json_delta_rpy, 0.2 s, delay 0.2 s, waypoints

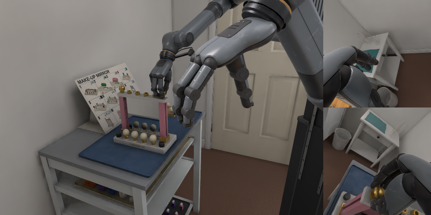R 380 -354 1030, 0 1 -100, 79 62 0, 17, tips 10 29 123, 25 61 124, 6 64 125, -13 42 57. L 452 204 1199, 0 0 -100, -100 0 0, 96, tips 17 13 122, 29 -106 123, 6 -107 125, -18 -107 121. Camera 627 521 1346, -24 -89 -38, -96 28 -4

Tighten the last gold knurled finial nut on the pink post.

{"right": {"position": {"x": 1.6, "y": -2.6, "z": -0.8}, "rotation": {"roll": -0.1, "pitch": 0.0, "yaw": -0.3}, "grip": 0.24, "thumb": {"thumb_x": 1.0, "thumb_y": -3.4, "thumb_z": 0.0}, "index": {"index_x": 0.2, "index_y": 4.8, "index_z": 0.2}, "middle": {"middle_x": 0.0, "middle_y": 3.8, "middle_z": 0.0}, "ring": {"ring_x": 0.0, "ring_y": -0.5, "ring_z": 0.8}}, "left": {"position": {"x": 1.0, "y": -0.7, "z": -0.4}, "rotation": {"roll": 0.1, "pitch": 0.0, "yaw": -0.1}}}
